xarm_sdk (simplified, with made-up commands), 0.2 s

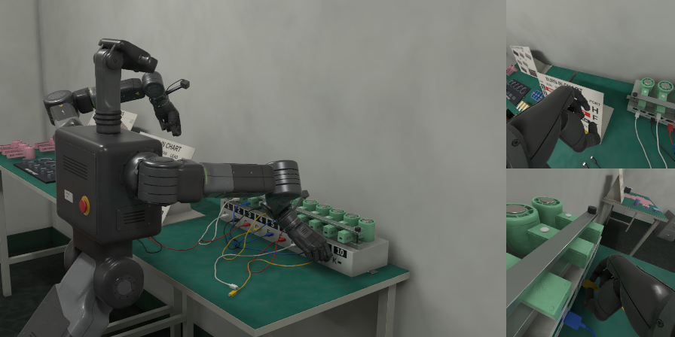R 603 -166 23, 41 1 -91, 5 -100 2, 4, tips 17 33 107, 18 59 108, 7 45 63, -10 43 56, -22 42 51. L 472 427 321, 15 -26 -95, -65 -75 10, 13, tips 17 -27 107, 17 -67 108, 7 -43 74, -10 -40 66, -22 -40 59. Base. Camera -710 -1482 776, 60 76 -25, 78 -62 1
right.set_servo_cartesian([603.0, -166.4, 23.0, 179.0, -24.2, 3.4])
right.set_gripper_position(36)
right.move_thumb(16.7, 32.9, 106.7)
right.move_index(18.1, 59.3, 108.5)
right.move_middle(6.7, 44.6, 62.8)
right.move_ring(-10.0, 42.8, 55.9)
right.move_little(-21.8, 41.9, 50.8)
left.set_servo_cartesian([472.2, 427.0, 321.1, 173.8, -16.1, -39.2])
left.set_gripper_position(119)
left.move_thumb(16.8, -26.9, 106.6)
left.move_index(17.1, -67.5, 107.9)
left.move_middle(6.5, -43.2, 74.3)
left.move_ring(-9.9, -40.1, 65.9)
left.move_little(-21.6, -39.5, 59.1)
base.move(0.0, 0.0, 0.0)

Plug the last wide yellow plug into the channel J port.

right.set_servo_cartesian([609.1, -165.9, 24.0, 178.9, -24.1, 1.9])
right.set_gripper_position(0)
right.move_thumb(21.3, 55.6, 93.0)
right.move_index(23.2, 37.7, 92.5)
right.move_middle(6.6, 44.6, 63.1)
right.move_ring(-10.2, 43.0, 56.0)
right.move_little(-21.5, 42.0, 50.8)
left.set_servo_cartesian([472.3, 426.9, 321.2, 173.7, -16.1, -39.2])
left.move_thumb(16.4, -26.9, 106.5)
left.move_index(16.9, -67.4, 107.8)
left.move_middle(6.5, -43.5, 73.9)
left.move_ring(-10.0, -40.0, 65.7)
left.move_little(-21.3, -39.5, 58.8)
base.move(-0.1, 0.0, 0.0)
